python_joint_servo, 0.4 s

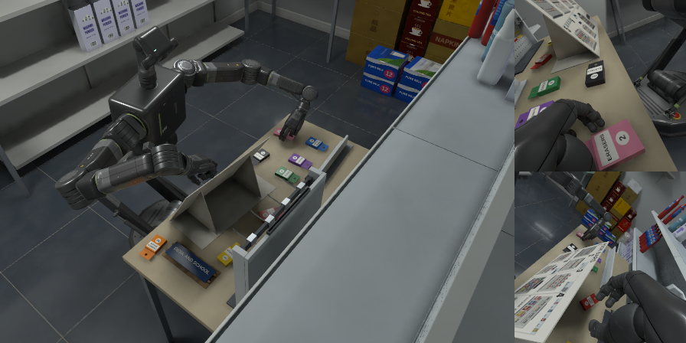R joints 139 72 -107 94 136 -85 -45, 409 -316 345, 2 8 -100, 27 96 8, 30, tips 15 37 124, 21 83 125, 0 83 126, -9 33 67, -19 34 61. L joints 73 51 -72 56 115 -97 -87, 468 371 17, -27 2 -96, 8 100 0, 63, tips 15 -8 124, 24 -86 125, 6 -86 125, -10 -40 66, -21 -39 59. Torso joints 230. Base. Camera 905 -1061 1279, -26 65 -71, 93 38 0
right.servo_j([2.432, 1.252, -1.861, 1.642, 2.382, -1.485, -0.784])
right.gripper.move(0.030)
right.move_thumb(0.015, 0.037, 0.124)
right.move_index(0.021, 0.083, 0.125)
right.move_middle(0.000, 0.083, 0.126)
right.move_ring(-0.009, 0.033, 0.067)
right.move_little(-0.019, 0.034, 0.061)
left.servo_j([1.271, 0.894, -1.252, 0.970, 2.014, -1.700, -1.510])
left.gripper.move(0.063)
left.move_thumb(0.015, -0.008, 0.124)
left.move_index(0.024, -0.086, 0.125)
left.move_middle(0.006, -0.086, 0.125)
left.move_ring(-0.010, -0.040, 0.066)
left.move_little(-0.021, -0.039, 0.059)
torso.move(0.230)
base.move(0.000, 0.000, 0.000)

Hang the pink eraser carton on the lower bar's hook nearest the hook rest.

right.servo_j([2.433, 1.250, -1.861, 1.642, 2.383, -1.485, -0.783])
right.move_thumb(0.015, 0.038, 0.124)
right.move_index(0.022, 0.083, 0.125)
right.move_ring(-0.009, 0.032, 0.068)
right.move_little(-0.019, 0.034, 0.060)
left.servo_j([1.271, 0.896, -1.255, 0.974, 2.012, -1.697, -1.506])
left.gripper.move(0.052)
left.move_thumb(0.015, -0.013, 0.124)
left.move_index(0.024, -0.081, 0.125)
left.move_middle(0.006, -0.080, 0.125)
